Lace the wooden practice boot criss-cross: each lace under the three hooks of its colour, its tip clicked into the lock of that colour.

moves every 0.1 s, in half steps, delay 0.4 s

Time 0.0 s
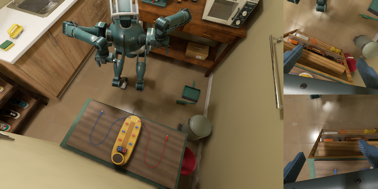C564 R442697401500600500599500486110e383655444 L530673413500600499599500487110e575644467

hold
B501501499
B504504498
B509508496
B514513495
B518517493
B522521491
B525524489
B529527487
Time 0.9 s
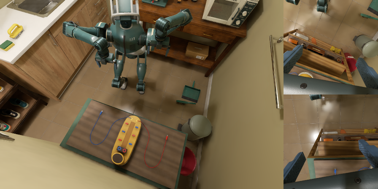C564 R443697399500600500599500486110e384655442 L530673411500600499599500486110e576644465

B532530486
B534532485
B536533484
B538535484
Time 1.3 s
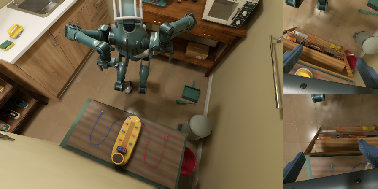C564 R448697389500600500599500483110e390655435 L535673399500600499599500484110e583644452

B539537483
B540538483
B540537483
B540537483
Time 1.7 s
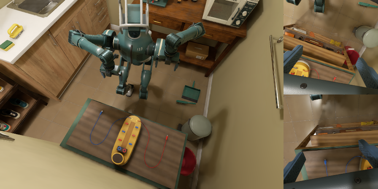C564 R454697374500600500598500479110e399655422 L542673380500600499598500479110e592644430

B539536483
B538535484
B536533485
B533531485
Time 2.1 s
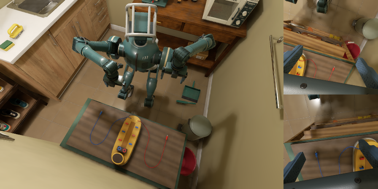C564 R462697356500600500597500474110e408655406 L550673357500600499597500474110e602644405

B530528487
B527525488
B524522490
B520519491
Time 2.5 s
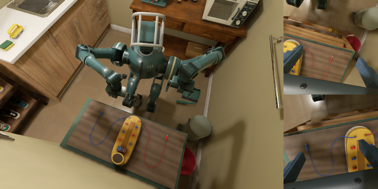C564 R467697338500600500595500469110e417655391 L555673335500600500595500469110e610644380

B516515493
B511511495
B507507497
hold
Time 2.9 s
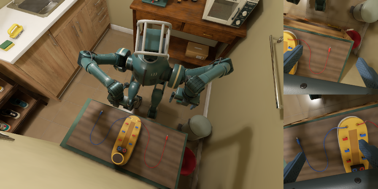C564 R471697325500600500594500466110e422655380 L559673318500600500594500466110e614644362

hold
hold
hold
hold
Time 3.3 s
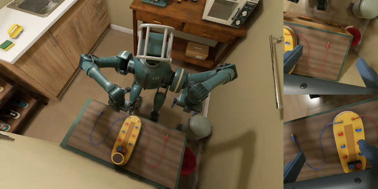C564 R472697319500600500593500464110e425655374 L560673311500600500593500464110e617644353

hold
R500492500e500492500 L500492500e500492500
R500480500e500480500 L500480500e500480500
R500466500e500466500 L500466500e500466500
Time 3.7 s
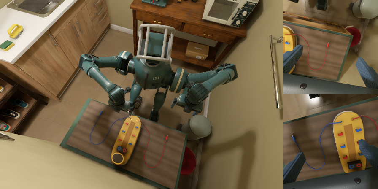C564 R472697319500600500593500464110e425655374 L560673311500600499593500464110e617644353

R500454500e502458500 L500454500e498458500
R500448500e502456500 L500448500e496456501
R500452500e502458500 L500452500e496456501
R500458500e500458500 L500458500e500458500
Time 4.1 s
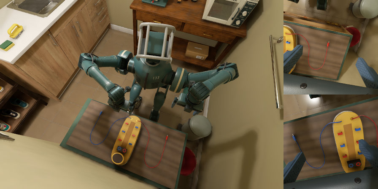C564 R472694319500600500593500464110e425653374 L560670311500600499593500464110e617642353

R500460500e500458500 L500460500e502458500
R500458500e500458500 L500458500e500458500
R500460500e500460500 L500460500e500460500
R500462500e500460500 L500462500e500460500
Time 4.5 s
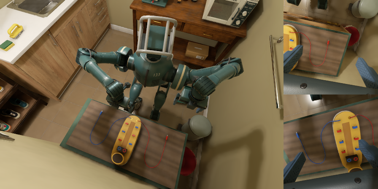C564 R472683319500600500593500464110e425644374 L560659311500600500593500464110e616632353

R500462500e500460500 L500460500e500460500
R500462500e500460500 L500460500e500460500
R500462500e500460500 L500464500e502460500
R500470500e498462498 L500472500e504462499
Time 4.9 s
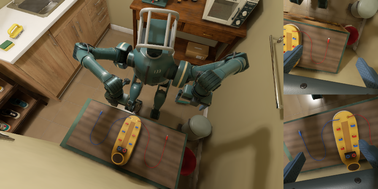C564 R472674319500600500593500464110e425635374 L560651311500600499593500464110e616623353

R500484500e496474499 L500482500e504474499
R500496500
L500500500
hold
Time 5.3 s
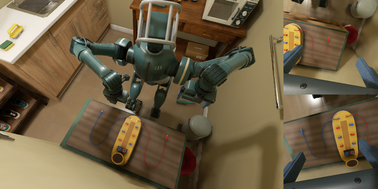C564 R472666319500600500593500464110e425626374 L560642311500600499593500464110e616615353

hold
hold
E492505
E473516
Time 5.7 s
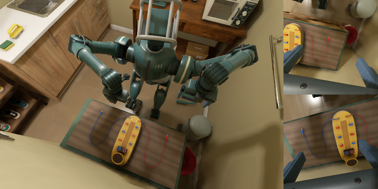C564 R472665319500600500593500464110e425623374 L560641311500600499593500464110e617611353

E453529
E446533
E459526
hold
hold
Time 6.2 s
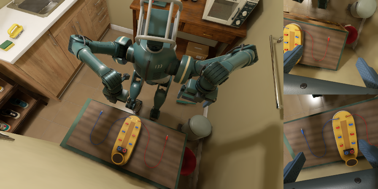C564 R472665319500600500593500464110e425623374 L560641311500600499593500464110e617611353

hold
hold
hold
hold
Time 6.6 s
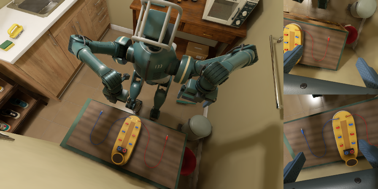C564 R472665319500600500593500464110e425623374 L560641311500600499593500464110e617611353

R490514502502500499500 L511516496
R479530502506500498500 L524534491
R463554503511500496500 L542560482
R450574504515500494500 L557580476
R442588505517500494500e458546503 L569594474
R438592505517500494500 L573600472
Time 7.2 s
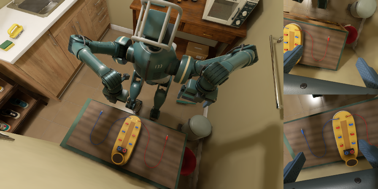C564 R472666319500600500593500464110e424623374 L561642311500600499593500464110e618612353

R436592507517498494500 L575602472
R436592507517498494500 L572602470
R436592505518500495500 L573602472502498499500
R440586506516500496500e480546497 L571596473
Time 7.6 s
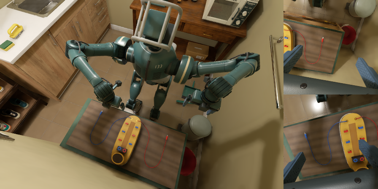C564 R462681320504599510593500464110e416632374 L572658306500600499593500464110e629624351

R458560503511500496500e489528498 L550568481
R477534502506500498500 L528538489499500498500
R484520504504500499500 L518522495
R485518501 L512520493499502498500e502530495
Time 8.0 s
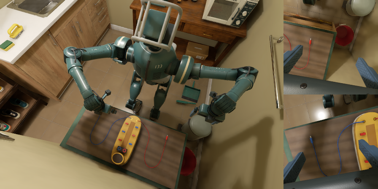C564 R448701321509597523594500465110e409644374 L588681300499600500594501465110e642647348

R485520501504500499500 L512520491e505458524
R485520501 L519520495499498498500e508426544
R486518503504500499500 L523520498e503442537
R487518501504500500500 L519522495
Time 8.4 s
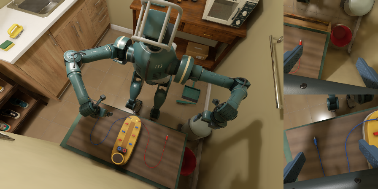C564 R441710322511595529594500465110e407649374 L596691297499600500594500465110e645667345

R485522499504500500500 L518524491
R471544502507500497500 L534546487
R451572506513500495500 L550570481
R440588506517498494500 L550568481
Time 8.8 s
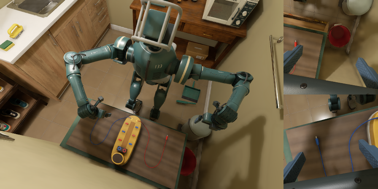C564 R438715322512594532594500465110e406652374 L599696295500600500594500465110e646657352

R442586505517498494500e509548477 L537550486
R455564504513500495500e510538481 L519526493
R469542503507500497500
R484522502
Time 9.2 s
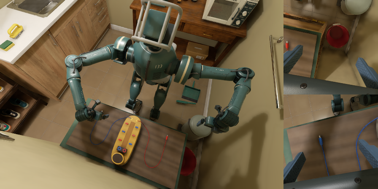C564 R431724323514592538594500465110e405658372 L607706292500600500594500465110e647654356

hold
R500500500
hold
R500500500500500500460 L500500500
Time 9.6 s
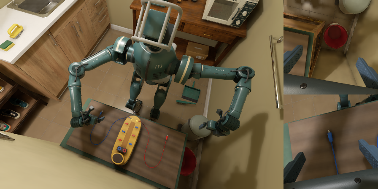C564 R421739323518587547594499465110e407667368 L612713290500600500594500465110e647653356

R503506503500500500460
R505512509500500500460
R510524520500500500460
R515534528500502500460
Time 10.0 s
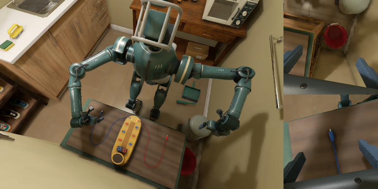C564 R421740323518587547594500465110e407668368 L612713290500600500594500465110e647653356

R516540530500502500460
R513540527500500500460
R510538522
R508534516
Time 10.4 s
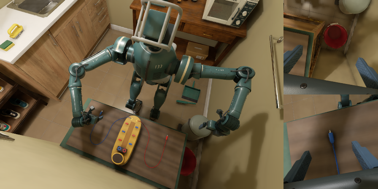C564 R422743326517587547594500466080e406668369 L612713290500600500594500465110e647653356

R504524509
R501516504
hold
hold
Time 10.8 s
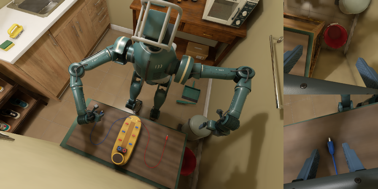C564 R425751331518587547594500465044e404672372 L612713290500600500594500465110e647653356

R500506500500500500469
hold
hold
hold
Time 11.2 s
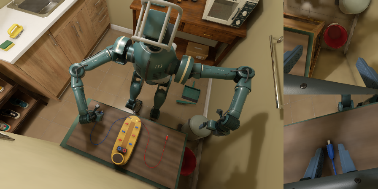C564 R425754333518587547594500465031e404673372 L612713290500600500594500465110e647653356

L500500500
hold
hold
hold
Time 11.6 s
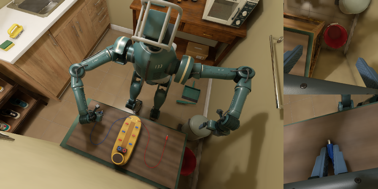C564 R425754333518587547594500465012e404673372 L612713290500600500594500465110e647653356

R500486500
R500462500e495474508 Le499500498
R503426497494504502500e489452517
R509400495489510506500
R517386489478518510500
R524380484470524516500
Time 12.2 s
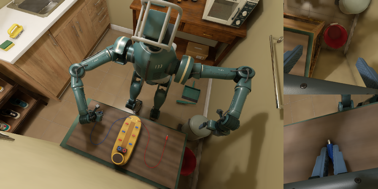C564 R425754333517587547594500465011e404673372 L612713290500600500594500465110e647653357

R527378481464528518500e486432559
R529380480460530519500e493432556
R529380480460530519500e500438549
R529378480458530520500e506442543
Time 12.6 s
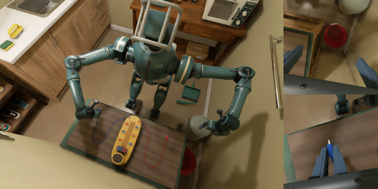C564 R427734331516591537591501458011e400661379 L612713290500600500594500465110e647653357

R529378480460530518500e512444536
R532378482458530514500e516446530
R537378479458528507500e517450528
R541378478457524499500e518456525
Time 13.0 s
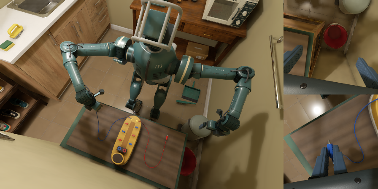C564 R433708328507600506580498440011e398647391 L612713290500600500594500465110e647653356

R543378477457520495500e517460523
R543376477455520494500e521460522
R543376477454520492500e524460519
R543376479454520492500e527460515
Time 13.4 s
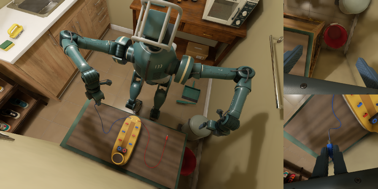C564 R440681324494597475565484426011e401635398 L612713290500600500594500465110e647653356

R545378477455518494500e531458509
R549380477457514493500e536458505
R560386473458506490500e538462498
R571394469459500488500e540466491
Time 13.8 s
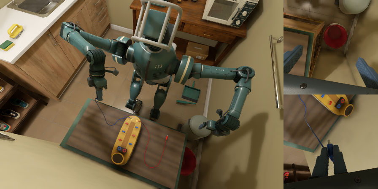C564 R450654319492583445552457426011e406626403 L612713290500600500594500465110e647653356

R583400464461492487500e540468482
R591408463463486486500e538474477
R596418466467482487500e539478472
R602432470470478488500e540482470
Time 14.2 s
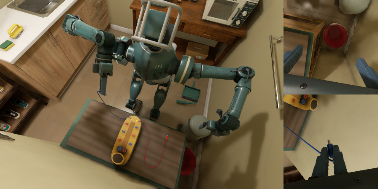C564 R461628314489562422542432440011e414617404 L612713290500600500594500465110e647653356

R613460476477472491500e538486466
R623488485487468494500
R628506494494464496500
R632516497495460498500
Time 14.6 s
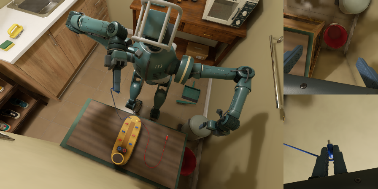C564 R480608306502539408538415464011e423611399 L612713290500600500594500465110e647653357

R630524498497462499500e541502450
R627534497500464500500e545504449
R615550493501466502500e543510445
R605570488503470503500
